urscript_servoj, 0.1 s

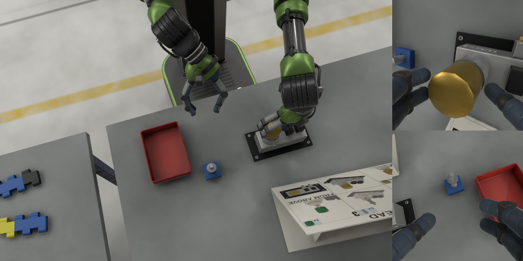R joints -5 -15 121 27 -60 96, 516 -174 210, 59 -20 -79, -32 -95 0, 47, tips 0 -33 145, 12 32 147, -12 32 147. L joints -20 32 59 -17 -97 -72, 620 1 137, -1 -38 -92, 2 92 -38, 58, tips 0 38 146, 12 -37 146, -12 -37 147. Torso joints 808. Base. Camera 868 -265 1044, -34 5 -94, 33 94 -6
servoj([-0.0867, -0.2581, 2.1097, 0.4773, -1.0444, 1.6719]) # right
rq_move(160) # right
set_thumb([0.000, -0.033, 0.145]) # right
set_index([0.012, 0.032, 0.147]) # right
set_middle([-0.012, 0.032, 0.147]) # right
servoj([-0.3548, 0.5618, 1.0277, -0.2897, -1.6899, -1.2608]) # left
rq_move(137) # left
set_thumb([0.000, 0.038, 0.146]) # left
set_index([0.012, -0.037, 0.146]) # left
set_middle([-0.012, -0.037, 0.147]) # left
set_torso([0.808])
set_base([0.000, 0.000, 0.0000])

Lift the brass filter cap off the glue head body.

servoj([-0.0871, -0.2581, 2.1101, 0.4764, -1.0451, 1.6726]) # right
rq_move(159) # right
set_index([0.012, 0.031, 0.146]) # right
set_middle([-0.012, 0.031, 0.146]) # right
servoj([-0.3566, 0.6071, 0.9526, -0.2973, -1.4614, -1.8743]) # left
set_thumb([0.000, 0.039, 0.146]) # left
